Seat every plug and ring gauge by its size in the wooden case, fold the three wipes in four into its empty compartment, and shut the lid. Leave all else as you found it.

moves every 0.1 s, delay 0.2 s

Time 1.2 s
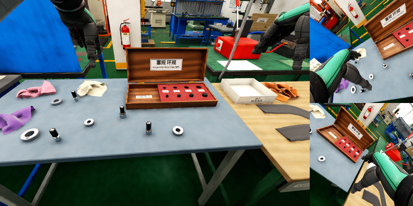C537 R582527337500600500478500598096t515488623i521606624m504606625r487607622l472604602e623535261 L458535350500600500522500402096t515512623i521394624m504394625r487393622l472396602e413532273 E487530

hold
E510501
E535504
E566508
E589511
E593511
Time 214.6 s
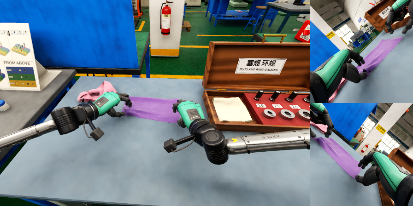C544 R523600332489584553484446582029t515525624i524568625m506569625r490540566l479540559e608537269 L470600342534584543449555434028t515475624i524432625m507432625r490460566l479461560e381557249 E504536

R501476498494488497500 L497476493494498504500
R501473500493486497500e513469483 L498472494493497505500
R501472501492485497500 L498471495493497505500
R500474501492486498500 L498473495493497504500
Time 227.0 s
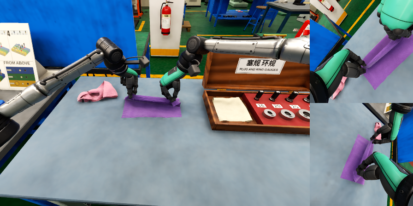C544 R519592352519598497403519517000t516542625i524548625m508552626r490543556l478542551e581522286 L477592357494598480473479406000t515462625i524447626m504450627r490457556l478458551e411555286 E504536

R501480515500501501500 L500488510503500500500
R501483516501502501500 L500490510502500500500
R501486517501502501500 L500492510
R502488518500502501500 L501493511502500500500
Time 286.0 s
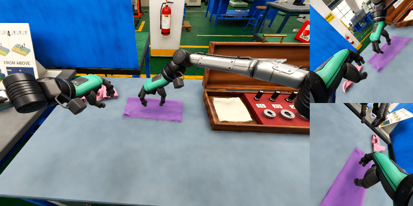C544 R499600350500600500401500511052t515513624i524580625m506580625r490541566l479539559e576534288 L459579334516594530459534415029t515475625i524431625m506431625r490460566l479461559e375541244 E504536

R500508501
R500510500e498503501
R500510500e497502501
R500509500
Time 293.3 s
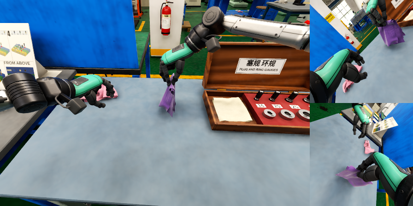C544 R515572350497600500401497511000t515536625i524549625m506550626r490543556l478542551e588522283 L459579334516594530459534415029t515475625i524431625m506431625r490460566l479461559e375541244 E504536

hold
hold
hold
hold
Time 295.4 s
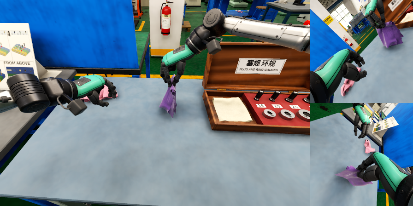C544 R516574350498600500401498511000t515536625i524549625m506550626r490543556l478542551e589523283 L461580335519593531454536419019t515469625i524435625m506436625r490460566l479461559e376543245 E504536

R510506498500500499500e505500498 L519507507503516497500t500495500i500504500m500505500
R511506498e505499498 L520507507503516496500t500495500i500504500m500505500
R512505499 L520507507503516496500t500495500i500504500m500505500
R512505499 L519507507503516497500t500495500i500504500m500505500
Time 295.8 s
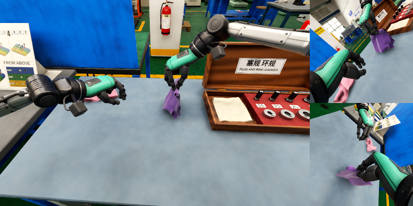C544 R520577349499600500401499510000t515536625i524549625m506550626r490543556l478542551e592523281 L470583337530591528438541433007t515463625i524440625m506442625r490460566l479461559e379549250 E504536

R512505498 L519506507503516497500i500504501m500504500
R512505498 L520506507502516496500i500505500
R512504499 L520507507502516496500t500498499i499501499m500502499e519519518
R512504499 L520507507503516497500t500493498i499502499m500504498
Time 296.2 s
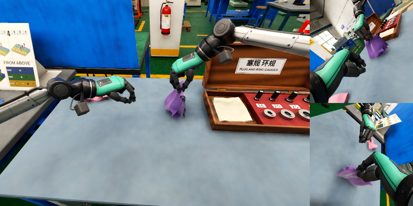C544 R525579348499600501401499511000t515536625i524549625m506550626r490543556l478542551e595524279 L479586341541588523427547450000t515458625i524445626m506448626r490460566l479461559e384557257 E504536

R513503499 L520506508503516497500i499502499r500500497l500500498
R513503499 L520506508503515496500t500495498i500502499l501500497
R512502499 L519506507503515496500t500495498r500500497
R511502499 L517506506503514497500m499503499r500499498l500499498
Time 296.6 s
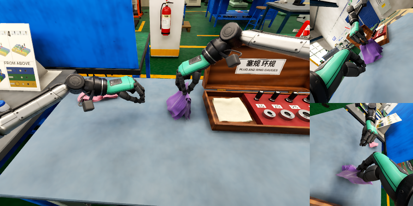C544 R531581348499600501401499511000t515536625i524549625m506550626r490543556l478542551e598526278 L488589344550585515420552471000t516457625i524447625m507449626r490460565l479461559e394566265 E504536

R508502499 L513504505502510498500i499501500r500499498
R506501499 L509503503501506499500l500499499
L504501501501503499500
L501500500500501500500
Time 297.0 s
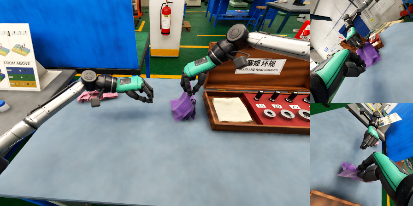C544 R535583348499600501401499510000t515536625i524549625m506550626r490543556l478542551e600527276 L496591346556582507418557489000t516457624i524447625m506449626r490459561l479460556e405571272 E504536

hold
hold
hold
hold
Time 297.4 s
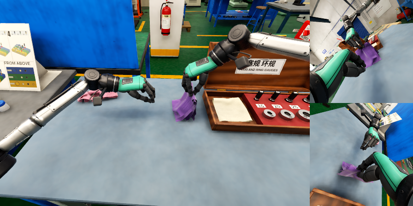C544 R536583347499600500401499511000t515536625i524549625m506550626r490543556l478542551e601527276 L497592347557582506418557491000t515457624i523447625m506449626r490459561l479460555e406572274 E504536

hold
L503501500
L507502501
L515504503
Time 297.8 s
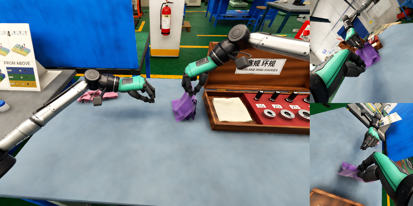C544 R536583347499600500401499511000t515536625i524549625m506550626r490543556l478542551e601527276 L497592347557582506418557491000t515457624i523447625m506449626r490459561l479460555e406572274 E504536

L521506504
L524507505
L526507506
L526508506e518501510
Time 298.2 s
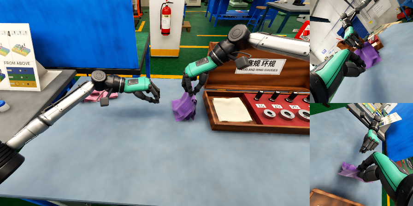C544 R536583347499600500401499511000t515536625i524549625m506550626r490543556l478542551e601527276 L503594348557582506418557491000t515457624i523447625m506449626r490459561l479460555e411573276 E504536

L525508505e517501510
Re499496501 L523508504e517502508
L521510503
L516510502
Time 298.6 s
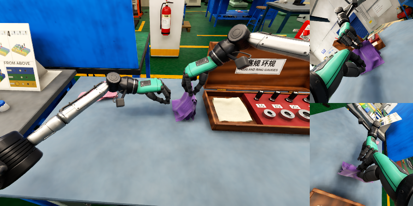C544 R536582347499600501401499511000t515536625i524549625m506550626r490543556l478542551e601527276 L514597350557582506418557491000t515457624i523447625m506449626r490459561l479460555e419574280 E504536

L511511500
L507509500
L504506500
hold
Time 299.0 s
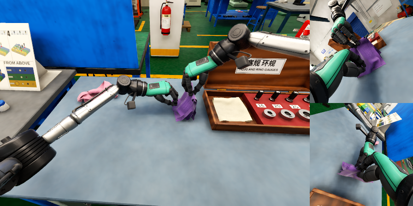C544 R536582347499600501401499511000t515536625i524549625m506550626r490543556l478542551e601526276 L521602351557582506418557491000t515457624i523447625m506449626r490459561l479460555e425575282 E504536

hold
Lt500493498i500503499m500504498
Lt501486495i499506498m499507496r500499499l500500499
Lt501482493i498508497m499509495r500499498l500499498
L501501499r500500497
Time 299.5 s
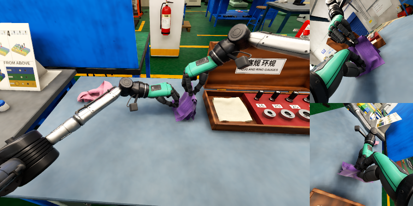C544 R536582347499600500401499511000t515536625i524549625m506550626r490543556l478542551e601526276 L522603351557582506418557491000t516456624i524447625m506449626r490459561l479460555e426576282 E504536

L501502499r499499497l500499498
L501503499l500499498
L501504500r500499498l500499498
L501505499
L501505499r500499499
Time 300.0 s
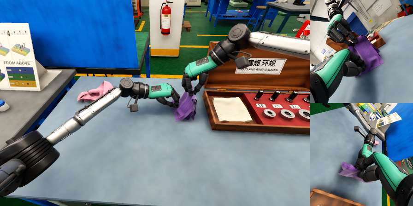C544 R536582347499600500401499511000t515536625i524549625m506550626r490543556l478542551e601526276 L523604351557582506418557491000t515455624i523447625m506450625r490458557l478459552e426576282 E504536

L501504499
L500503500
hold
L500502500500501500500
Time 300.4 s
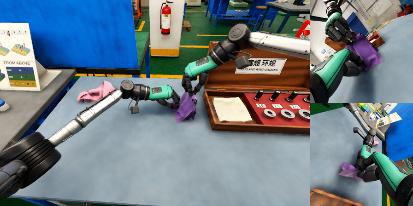C544 R536582347499600501401499511000t515536625i524549625m506550626r490543556l478542551e601526276 L523606351557582506418557491000t515454624i523447625m506450625r490457556l478458551e427577281 E504536

hold
L500502500500500500500
hold
R499499500 L498502500
R497500501 L496502500
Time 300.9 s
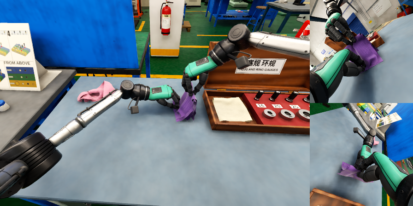C544 R536582347499600500401499511000t515536625i524549625m506550626r490543556l478542551e601526276 L523606351557582506419558492000t516454624i523447625m506450625r490457556l478458551e428577281 E504536

R495500501 L494502500
R493500500 L493502500
R492499500 L492502500
R491500500 L491502500
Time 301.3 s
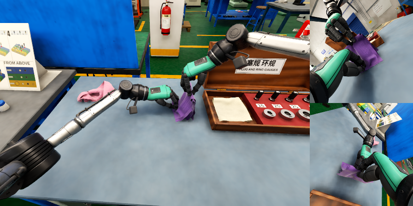C544 R535582348499600501401499511000t515536625i524549625m506550626r490543556l478542551e600526276 L522606351557582506419558492000t516453624i523447625m506450625r490457556l478458551e427577281 E504536

R490501501 L489502500
R489503501 L487502501
R489506501 L481502501
R488509501 L475502501
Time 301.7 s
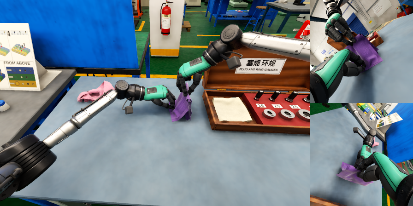C544 R531583348499600500401499510000t515536625i524549625m506550626r490543556l478542551e598526278 L518606351557582506419558492000t516453624i523447625m506450625r490457556l478458551e425577280 E504536

R487511501 L472502502e484497495
R487511501 L473502501e485496496
R487511501 L474502501
R487511501 L475502501
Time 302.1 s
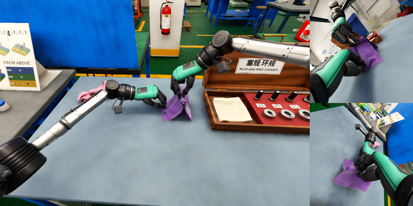C544 R525587348499600500401499511000t515536625i524549625m506550626r490543556l478542551e595528280 L508606352557582506419558492000t516453624i523447625m506450625r490457556l478458551e419577278 E504536

R486512501 L476502501
R487511501 L477502501
R487511501 L479501501t501486494
R487511501e490501505 L480502501
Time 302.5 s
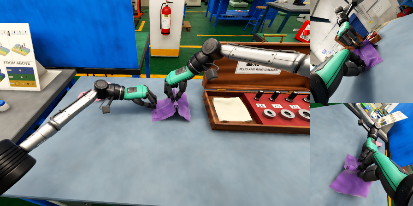C544 R519592349499600500401499510000t515536625i524549625m506550626r490543556l478542551e592530282 L497606352557582506419558492000t516453624i523447625m506450625r490457556l478458551e414576276 E504536

R487511501 L481502501
R488509501 L482501501
R489510500 L483502500
R489509501 L485502500
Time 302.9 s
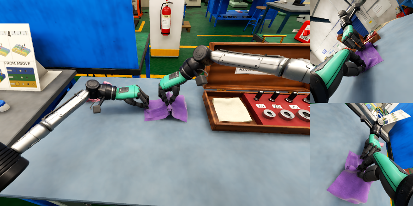C544 R514597349499600500401499510000t515536625i524549625m506550626r490543556l478542551e588532284 L489607353557582506419558492000t516453624i523447625m506450625r490457556l478458551e411576274 E504536

R490508501 L487501500
R491507500 L488501501
R492507500 L489501501
R493506500 L491502500
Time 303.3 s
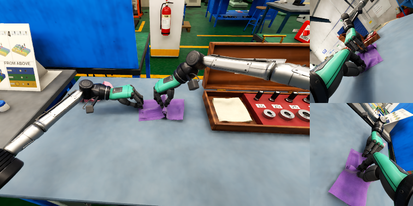C544 R509601350499600500401499510000t515536625i524549625m506550626r490543556l478542551e584534286 L484606353557582506419558492000t516453624i523447625m506450625r490457556l478458551e409575273 E504536

R495504501 L493502500
R496503501 L494501500
hold
hold
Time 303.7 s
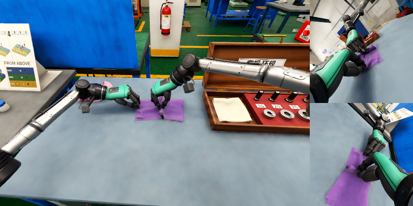C544 R507603350499600501401499510000t515536625i524549625m506550626r490543556l478542551e582535287 L480607353557582506419558492000t516453624i523447625m506450625r490457556l478458551e408575273 E504536

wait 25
R499501500
R499502500
R500503500 L500502500
R500504500499500499500
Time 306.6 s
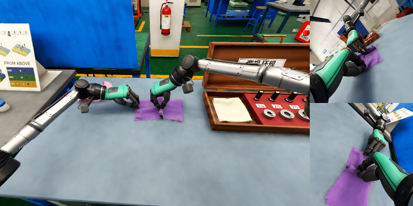C544 R506604350499600501401499510000t515536625i524549625m506550626r490543556l478542551e581536287 L480607353557582506419558492000t516453624i523447625m506450625r490457556l478458551e408575273 E504536

R500505500
R500505500
R501504500
R500503500 L500502500
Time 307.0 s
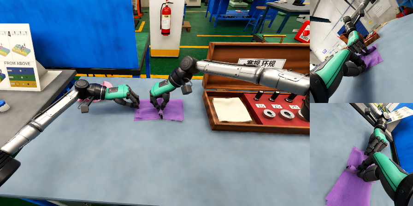C544 R506606350500600500401500510000t514536625i524549625m506550626r490543556l478542551e580537287 L480607353557582506419558492000t516453623i523447625m506450625r490457556l478458551e408575273 E504536

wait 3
Rt502517494i498492497m500493496
Rt501506498i500504501m500504499r500499502l501499502 L499503500
Rt501488499i501520502m500520500r500498506l501499503
Rt500478499i501528501m500525500l501498507 L499502500
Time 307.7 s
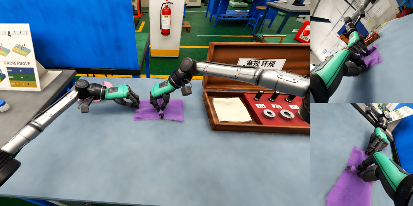C544 R506606350500600500401500510000t515536625i524549625m506550626r490543556l478542551e580537287 L480607353557582506419558492000t516453623i523447625m506450625r490457556l478458551e408575273 E504536

Rt500476500i501528498m500520500
Rt500487500i498522496m500512499r500500502l500499504
Ri497515496r500500502
Ri499504500m500505500r500500502l500500501
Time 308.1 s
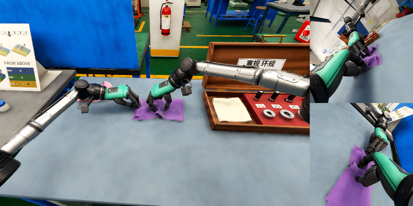C544 R506607350500600500401500510040t515518624i525573626m506574626r490541562l479540557e580537287 L479607353557582506419558492000t516453623i523446626m506450625r490457556l478458551e408575273 E504536

Ri501496502r500500502l500500501
Rm500503500r500500502
Ri500496501m500502501r500500502
L498502500
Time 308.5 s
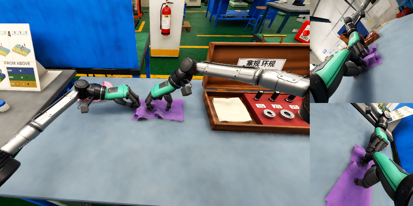C544 R506607350500600500401500510052t515514624i523584624m506580625r490540564l479539559e580537287 L479607353557582506419558492000t516453623i523446626m506450625r490457556l478458551e408575273 E504536

Ri500499500 L497502500
Ri500499500 L496502500
R501502500m500500501 L496502500e496498500
L496503501500499500500
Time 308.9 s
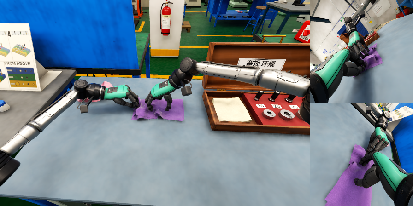C544 R506607350500600500401500510051t515514624i524580625m506580625r490540566l478539560e580537287 L479607353557582506419558492000t516453623i523446626m506450625r490457556l478458551e408575273 E504536

L496503501
L496502500
L496502500
Rm500499500 L497502500
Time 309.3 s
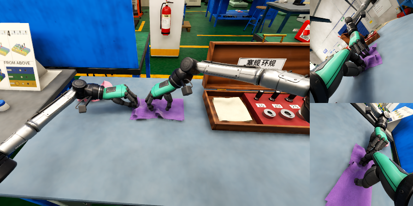C544 R506606349500600500401500510051t515514624i524579625m506580626r490540566l478539560e581537287 L477606353557582507419558491000t516453623i523446626m506450625r490457556l478458551e406574272 E504536

R501503501 L497503501
L496503501
L496502500
L496502500
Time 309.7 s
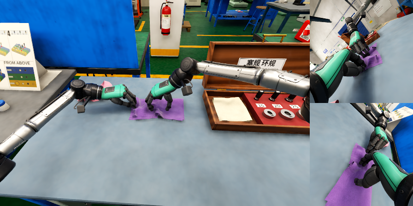C544 R506606350500600500401500510051t515514624i524579625m506580625r490540566l478539560e580537287 L476606353557582507419558491000t516452623i523446626m506450625r490457556l478458551e406574272 E504536

L497503501
L497503501
Rm500499500 L496502501
hold
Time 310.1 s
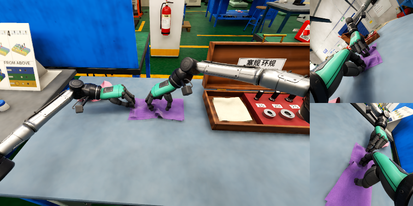C544 R506606350500600500401500510050t515514624i524579625m506580625r490540566l478539560e580537287 L475606353558582507419558491000t516452623i523446626m506450625r490457556l478458551e406574272 E504536

Rt499500500
L499503500
hold
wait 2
L498501501
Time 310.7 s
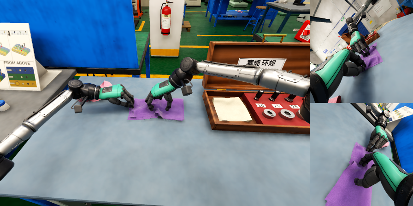C544 R506606350500600500401500510050t515514624i524579625m506579625r490540566l478539560e580537287 L474606353558582507419558491000t516452623i523446626m506450625r490457556l478458551e406573272 E504536

L498499501499500501500
R500500501 L497495501
R500499501 L497491500
R500496501m499500501 L495487498500498501500
R500493500e499494501 L493484495500495502500
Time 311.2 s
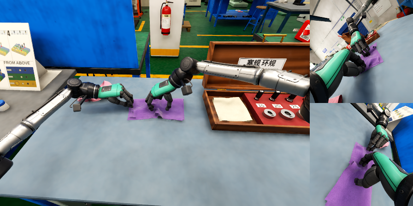C544 R506606350500600500401500510050t515514624i524579625m506579625r490540566l478539560e580537287 L473605353557582506418557491000t516453624i523446626m506450625r490457556l478458551e405573272 E504536

R499492500e499493500 L491482492499491503500
R499492500m501500499e500496500 L489480489498487504500t501490496i499506498m499506497r500499499l500500499
R499493500e500496500 L488479488498486505500t500499499i500502499m500502499r500499498l500499498
R500493501 L489479487498485505500t500500499i500501499m500501499r500501501l501501501
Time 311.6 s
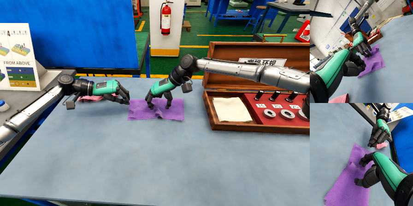C544 R506604350500600500401500510050t515514624i524579625m506579626r490540566l478539560e580536287 L469598351553584511418554482000t516453624i523446626m506450625r490457556l478458551e399570267 E504536

R500492501 L489479487498485505500r500502503l501502503
R499493500 L488479487498485504500r500502504
R499494500 L489480487499486504500m499501500r500501503l500501502
R499496500 L490482488499487504500l500500502
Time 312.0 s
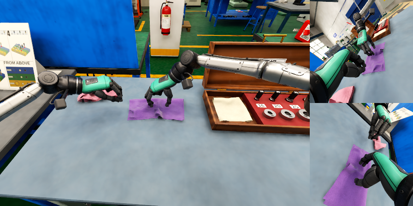C544 R506601350500600500401500510050t515514624i524579625m507579625r490540566l478539560e580534287 L464589346543588519420547462000t516456623i524446625m506449625r490458557l478459552e386561257 E504536

R500497500 L493486491499490503500r500500501
L496491495499494502500i500502500
R500499501 L498496498499497501500r500500501
Ll501500500
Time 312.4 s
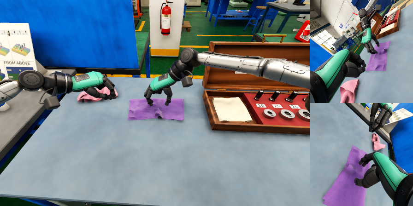C544 R506599350500600500401500510050t515514624i524579625m507579625r490540566l478539560e580533287 L460582342534591525426542448000t516456623i524446625m505449625r490459560l478460554e379550249 E504536

Lt500497499i499502499
hold
Rt500497500i500503500m500503500 Lm501502499
R500500500500499500500t500491500i500508500m500509500
R499502500t501490500i500509500m500510500
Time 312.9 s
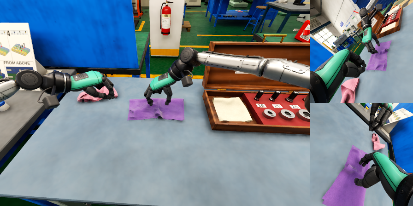C544 R505599351500600500401500510050t515514624i524579625m507579625r490540566l478539560e580533287 L459582341533591524427541446000t516456623i524447625m505449625r490459560l479460555e378548248 E504536

R497503501500498500500
R495504502
R495505502500498500500t500499500i500501500
R495505503501497500500
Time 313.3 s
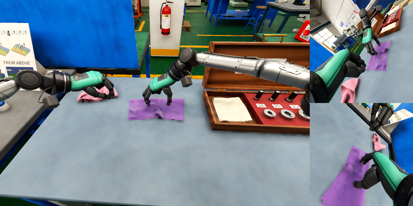C544 R505600351500600500400500508069t515505624i524588625m507589625r490540566l478539560e579534288 L459582341533591524427541446000t516456623i524447625m506450625r490459560l479460555e378548248 E504536

R495505503501497500500 Lm499501499
R495505502500498500500
R497504502500498500500
R498502501
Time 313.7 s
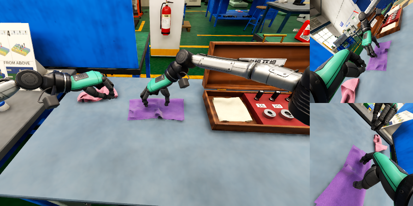C544 R503602352500600500400500505071t515504624i524589625m507590625r490540566l478539560e575536289 L459582341533591524427541446000t516456623i524447625m505450625r490459561l479460555e378548248 E504536

hold
hold
R500500500
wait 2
R500500500
R500502500
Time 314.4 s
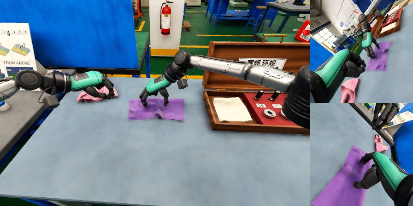C544 R502603353500600500400500503071t515504624i524589625m507590625r490540566l478539560e573537289 L459582341534591524427541446000t516456623i524447625m505449625r490459561l479460555e378548248 E504536

R500504500
R499506500 Lt501497499
R499506500500500501500
R500506500
R500505500
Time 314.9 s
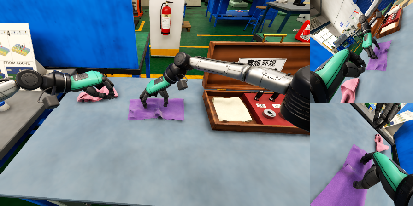C544 R502605353500600500400500503071t515504624i524589625m507590625r490540566l478539560e573538289 L459582341534591524427541446000t516456623i524447625m505449625r490459560l479460555e378548248 E504536

R500503500 Lm501502499
hold
R500503500499500500500
Rt500501500m499500501
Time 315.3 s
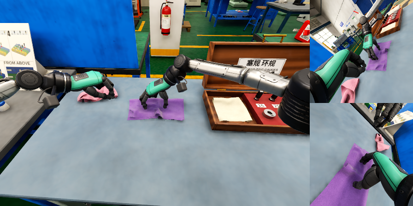C544 R501607353500600500400500503071t515503624i524589625m507590625r490540566l478539560e572540289 L459582342533591525427542446000t516456623i524447625m505450625r490459561l479460555e378548249 E504536

hold
Rt500504500i500497500m500497501
Rt500506500i500495500m500495500
Ri500495500 Lm500502500
Rt500506500i500495500m500495500
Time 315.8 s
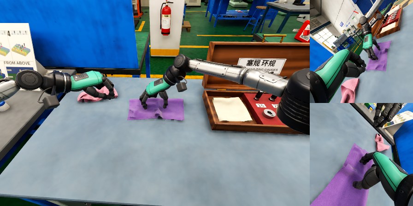C544 R501606353499600500400499503068t515505624i524587625m506588625r490540566l478539560e572540289 L459582342533591525427542446000t516456623i524447625m506450625r490459561l479460555e378548249 E504536

Rt500506500i500495500m500495500
Rt500506500i500495500m500495500
Rt500506500i500495500m500495500
Ri500495500m500495500 Lm499501499
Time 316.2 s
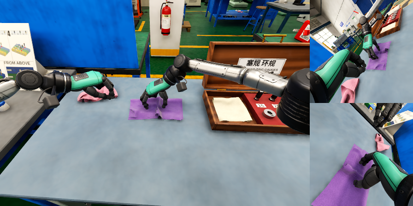C544 R501607353499600500400499503058t515509624i524581625m506582625r490540566l478539560e572540289 L459582342534591525427542446000t516456623i524447625m506450626r490459561l479460555e378548249 E504536

Rt500505500i500495500m500495500
Rt500505500i500495500m500495500
Rt500505500i500495500m500496500
Rt500505500i500495500m500496500
